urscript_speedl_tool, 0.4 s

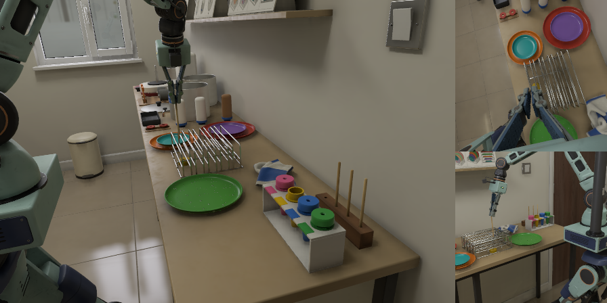R -181 224 1071, -10 95 30, 96 1 28, 5. Base. Camera 466, -2 37 93, 100 5 0

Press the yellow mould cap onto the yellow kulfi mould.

speedl(in_tool([-0.006, -0.013, 0.024, -0.07, 0.01, -0.02]), a=5)
rq_move(255)
set_base([0.000, 0.000, 0.000])
